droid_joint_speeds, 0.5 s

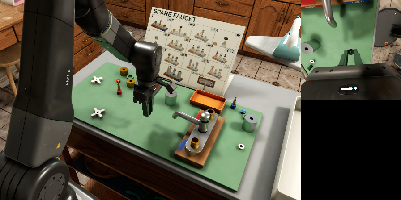R joints -9 38 100 0 42 94, 498 3 94, 0 1 -100, -100 -8 0, 18. Torso joints 491. Base. Camera -39 -360 715, 63 41 -66, 55 -84 0

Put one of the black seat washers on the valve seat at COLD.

[0.51, -0.06, -0.04, 0.00, 0.10, -0.51, 0.85, 0.000, 0.000, 0.000, 0.000]
